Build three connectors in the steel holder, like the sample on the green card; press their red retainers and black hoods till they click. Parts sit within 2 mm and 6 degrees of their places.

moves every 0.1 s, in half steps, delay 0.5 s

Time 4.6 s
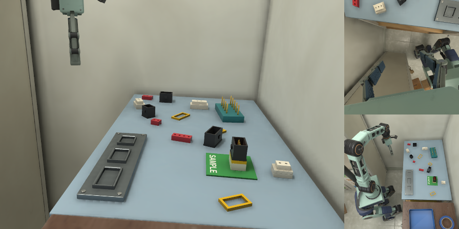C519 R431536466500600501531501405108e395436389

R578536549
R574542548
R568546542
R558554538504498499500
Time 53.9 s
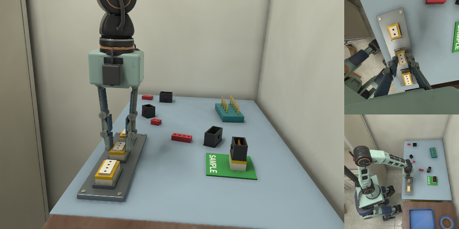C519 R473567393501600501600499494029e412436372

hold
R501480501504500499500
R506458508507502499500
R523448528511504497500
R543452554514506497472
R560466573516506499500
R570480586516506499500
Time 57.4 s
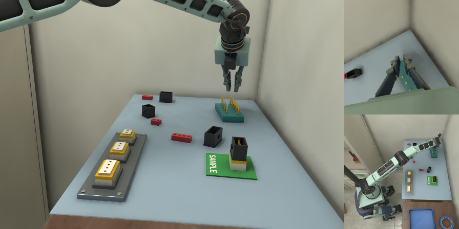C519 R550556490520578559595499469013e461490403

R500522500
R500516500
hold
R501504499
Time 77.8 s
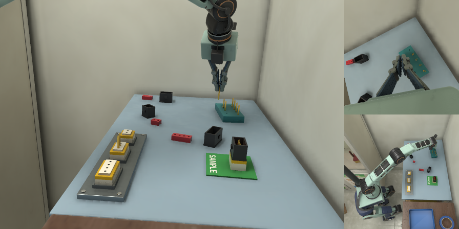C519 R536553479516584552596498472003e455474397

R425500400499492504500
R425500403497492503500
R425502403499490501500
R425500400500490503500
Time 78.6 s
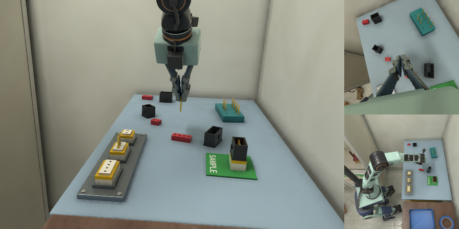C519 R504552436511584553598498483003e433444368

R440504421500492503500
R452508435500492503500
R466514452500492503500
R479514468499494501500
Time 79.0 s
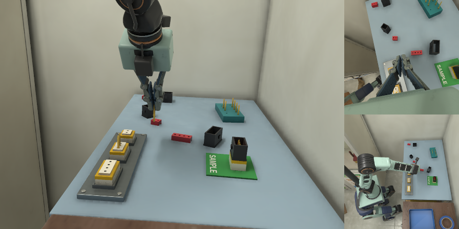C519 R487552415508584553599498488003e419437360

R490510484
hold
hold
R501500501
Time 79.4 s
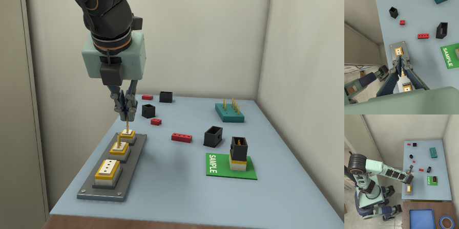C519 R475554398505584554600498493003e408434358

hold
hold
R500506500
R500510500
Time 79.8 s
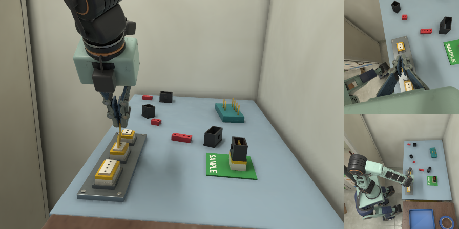C519 R473555395503585553600499495003e408434357

R500512500
R500512500
R500514500
R500516500
R500516500
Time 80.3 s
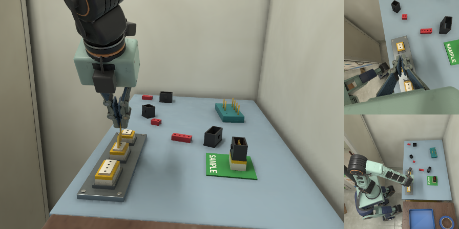C519 R473556396503585553600499495003e409434357

R500516500
hold
hold
hold
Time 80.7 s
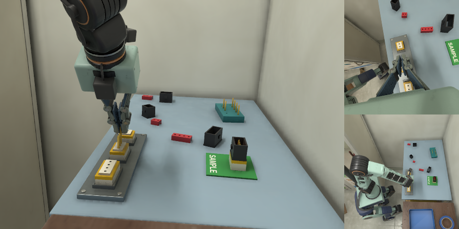C519 R473559396503585553600499495003e411435356

hold
hold
R500502500
hold
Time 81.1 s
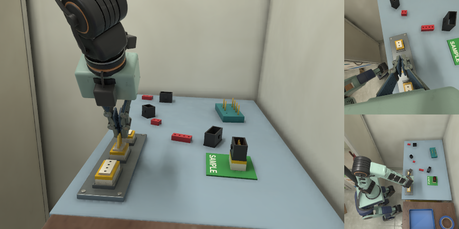C519 R473562395503585553600499495003e414436355

hold
R500502500500500500510
R500502500500500500508
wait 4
R500478500
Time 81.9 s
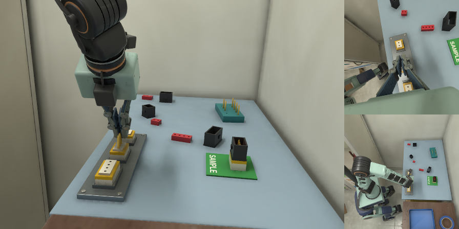C519 R473562395504585553600499495005e414436355

R506456506500502500500
R527452530501504499500
R551464556503506500500
R571480579503508500500
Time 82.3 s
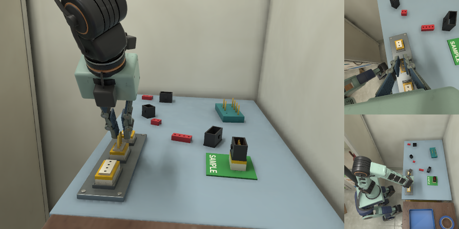C519 R473562395503585553600499495014e414436355

R581490592503508500500
R581496595504506499500
R584498595504508499500
R587500597504508499500
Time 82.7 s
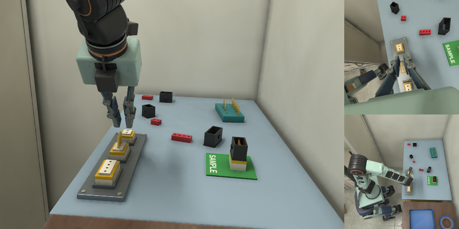C519 R476555398505584553600498494014e409434357

R585502596504508499500
R585500596504508496500
R584500595504508496500
R587500597504510499500
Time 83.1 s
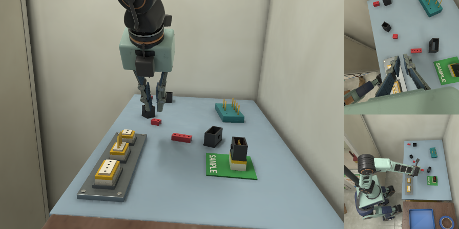C519 R492552417507584555599499489014e421438359

R588502596504510499500
R587500595504508496500
R587500595504508496500
R585502596504508496500
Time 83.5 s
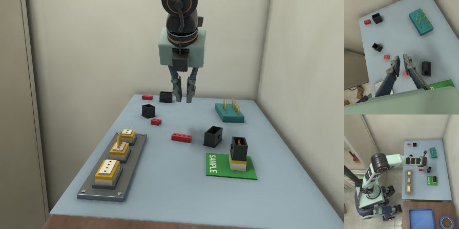C519 R510551438510582556599499484014e436446366

R581508589503510497500
R567512575503510497500
R557518562506508497500
R538524541506506497500
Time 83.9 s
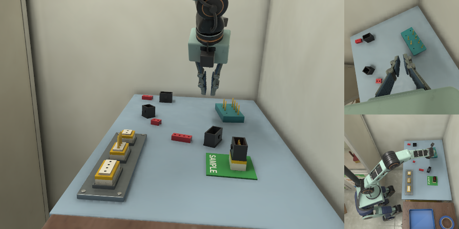C519 R528551458513581557598500478014e449458378

R524526521503506497500
R511516508
R504506501
hold
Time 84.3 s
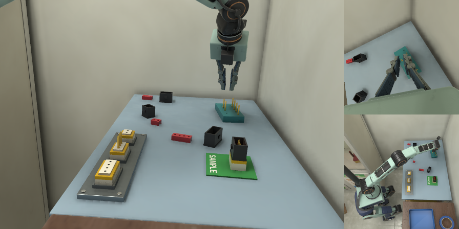C519 R544552477517580558596500473014e459477393

hold
R501514499
R501530499501502499500
R501536499
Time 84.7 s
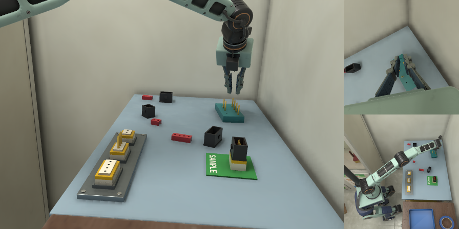C519 R550557483519579559595499469014e462486398

R500530500
R500522500
R500516500
R499508499
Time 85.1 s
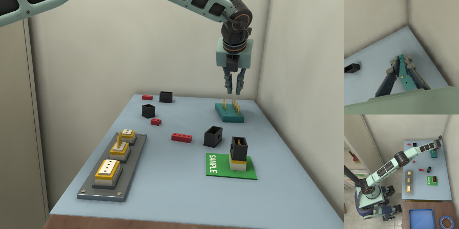C519 R550558483520578559595499469014e462486398

hold
hold
R501500501500500500486
hold
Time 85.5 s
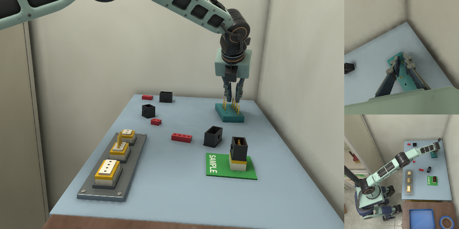C519 R550564483521578559595499468014e463488397

R500500500
hold
hold
hold
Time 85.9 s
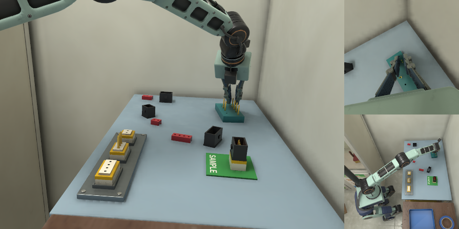C519 R550565483521578559595499468014e463488397

hold
hold
R499478499500498500500
R496456496
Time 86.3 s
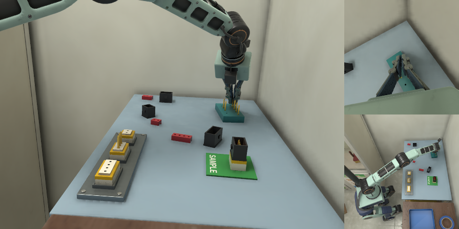C519 R550565483521578559595499468003e463488397

R477440480500496500500
R459444462499494501500e472424469
R440454441499492501500e462408451
R425474425499492501500e456406436
R415490421500492503500e456416431
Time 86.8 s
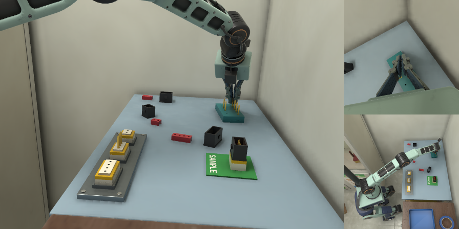C519 R550564483521578559595499469003e463487397

R415498421500490503500e456432434
R418500421499490501500
R418502421499492501500
R415502421500492503500
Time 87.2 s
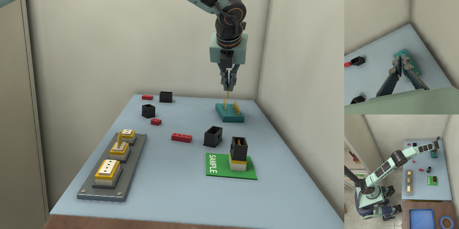C519 R542552476519578560596498472003e457472390

R416502422500492503500
R415500421500490503500
R416500422499490501500
R418502421499492501500
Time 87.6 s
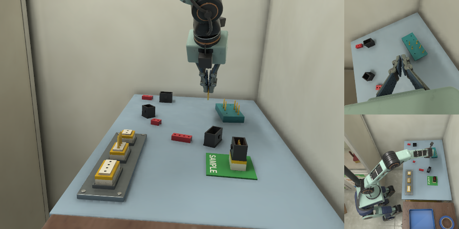C519 R524551458516578561597498477003e447455375

R418502421500492503500
R418502421500492503500
R419504425500492503500
R428510434500492503500
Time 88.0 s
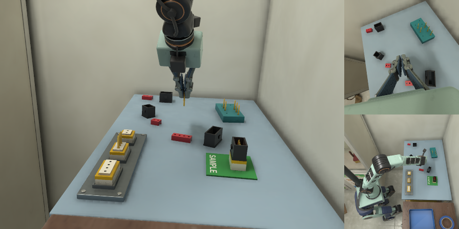C519 R506551441513578562598498483003e435445363

R442516445499490501500
R462522462499492501500
R477524477499494501500
R490518490
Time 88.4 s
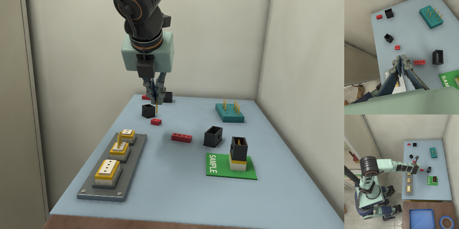C519 R488551424509578562599498488003e421438356

hold
R500500500500500500500
hold
hold
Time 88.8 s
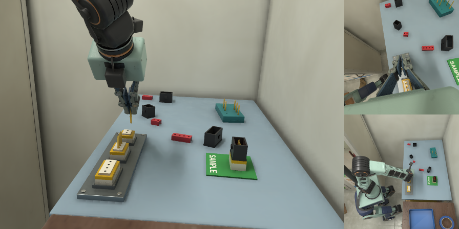C519 R475555412506578562600498493003e413436355

R499506501
R499512501500498500500
R499514501
R500512500
R500512500
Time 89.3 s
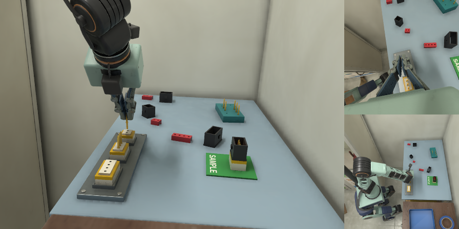C519 R474557411505578562600498495003e414436354

R500514500
R500516500
R500516500
R500510500
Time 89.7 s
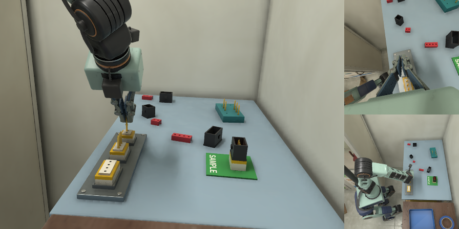C519 R474559411504578562600498495003e416437353

hold
hold
R500500500500500500510
R500500500500500500508
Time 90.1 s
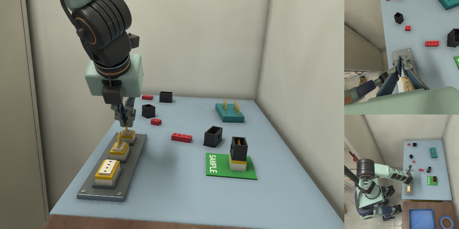C519 R474562411504578562600498495003e419438352

hold
hold
hold
hold
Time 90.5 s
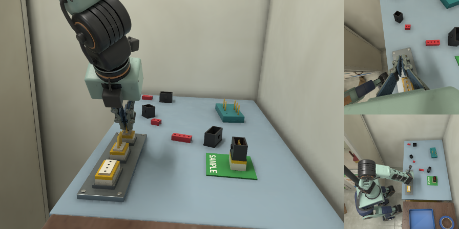C519 R474563411504578562600498495003e420438351

hold
R503472500
R507446504500502500500
R531446531497504500500
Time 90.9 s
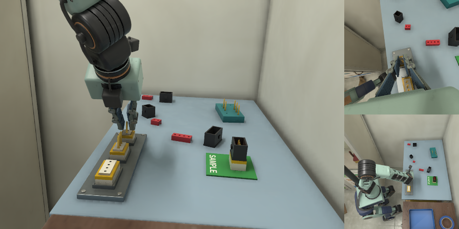C519 R474563411504578562600498495014e420438351

R558462561496506501500
R574482576494508503500
R579492579496508501500
R582498582496508501500
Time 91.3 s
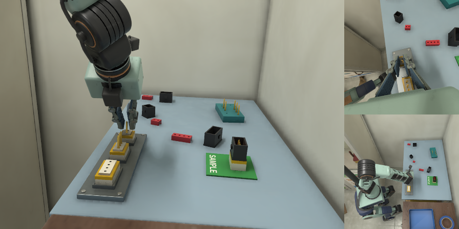C519 R474561411504578562600498495014e418438352

R584500583494510500500
R582500585494510500500
R585500585496510499500
R584500580496510499500
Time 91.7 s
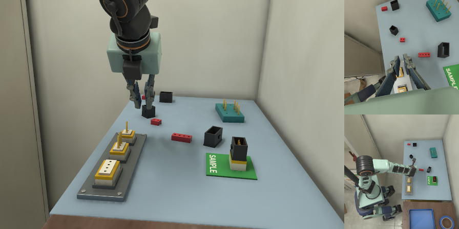C519 R485552422506580559600499491014e419438357

R581500580496510499500
R582500585494510500500
R585502585493508499500
R585504585494508497500
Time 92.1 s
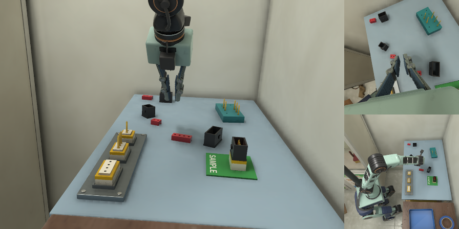C519 R502551440508583555599500485014e434444365

R582506582496510499500
R572512572496510499500
R558518558496510499500
R540522539496508499500
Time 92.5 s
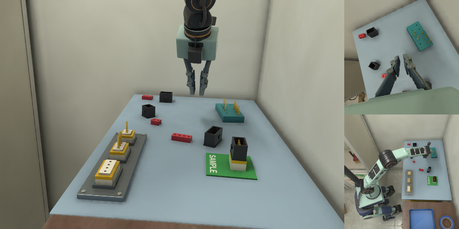C519 R520551458510585552598501479014e445455379

R523524523499506499500
R511516508500504497500
hold
hold
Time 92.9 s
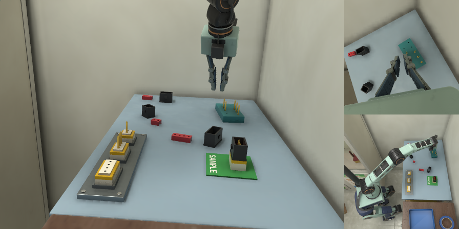C519 R537552475513588547596500473014e455473395

R500500500500500500500
R500500500
hold
R500502500
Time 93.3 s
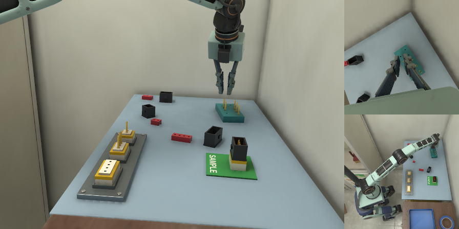C519 R542557481515589544595499469014e459484402

R500514500
R501528499
R501532499
R499528499
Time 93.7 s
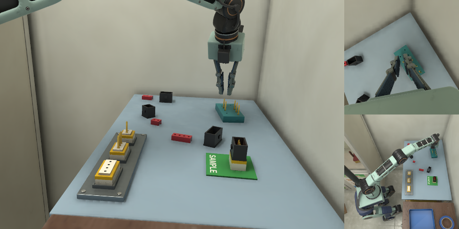C519 R542557481515589544595499469014e459484402

R500520500
R500514500
R500508500
hold
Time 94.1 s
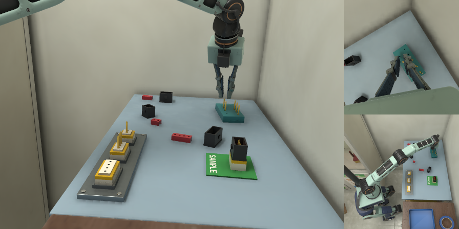C519 R543561481515589544595499469014e459485402

hold
R500500500500500500486
hold
hold
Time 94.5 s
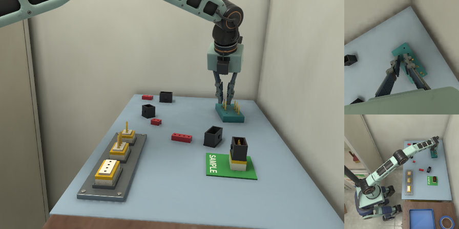C519 R543565481515589544595499469014e460486402

hold
hold
hold
hold
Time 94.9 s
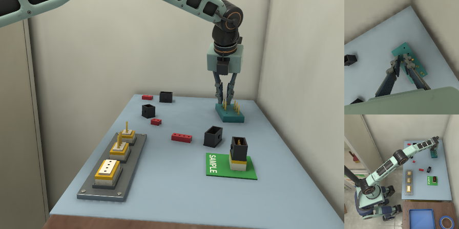C519 R542565481515589544595499469010e460486402

hold
R500478500
R494456494500498500500
R474446475500494500500
R452454452500492500500
R435468435499492501500e455402449
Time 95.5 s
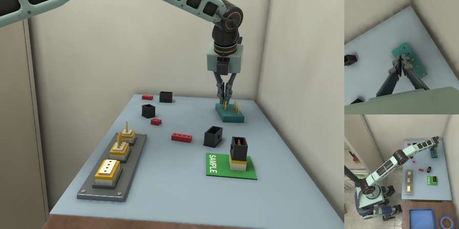C519 R542565481515589544595499469003e460486402

R422482425500492503500e450406445
R416494422500490503500
R416498420499490501500
R416500420497492503500
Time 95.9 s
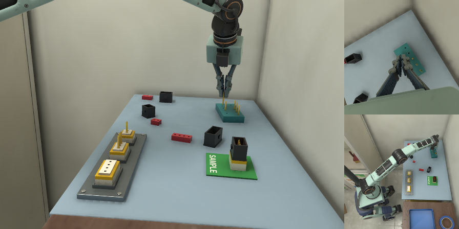C519 R540558479515588544596499471003e458480400

R416502420497492503500
R419502422500490503500
R418502421500490503500
R416500420497490503500
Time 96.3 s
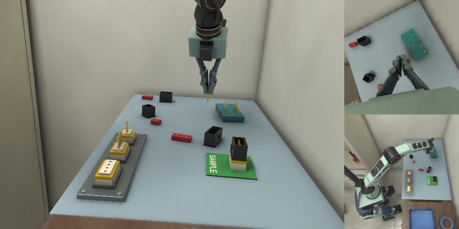C519 R525553463513588546597498476003e447459387

R415500421497490503500
R416500422500490503500
R419502422500490503500
R428506431500492503500
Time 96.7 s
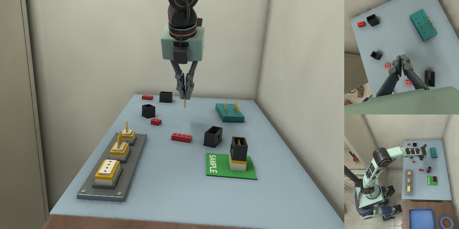C519 R507553446510588546598498482003e435446375

R440508444500492503500
R457512461499492501500
R476514476499494501500
R489510489
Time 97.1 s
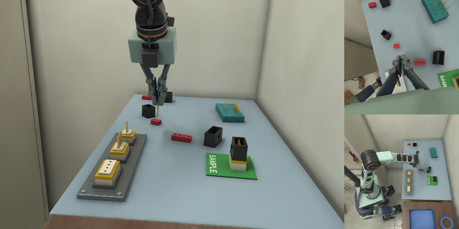C519 R489553429507588546599498488003e421438366

hold
hold
hold
R500508500500498500500
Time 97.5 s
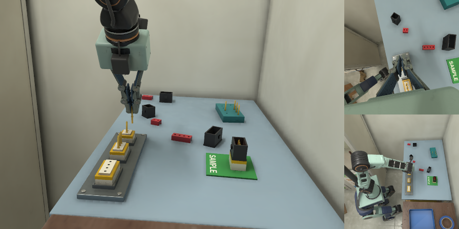C519 R476555416505588546600498494003e411434362

R500512500
R500514500
R500512500
R499514501
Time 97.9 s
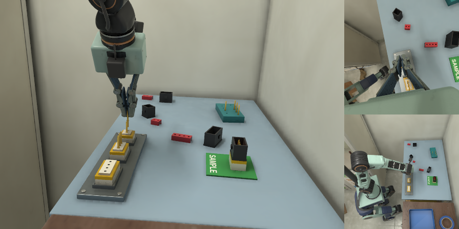C519 R474556415503589546600499495003e410434362

R500516500
R500516500
R500514500
R500508500
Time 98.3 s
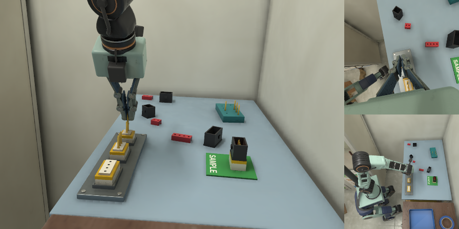C519 R474559415503589546600499496003e412435362

hold
hold
R500502500500500500510
R500502500500500500508
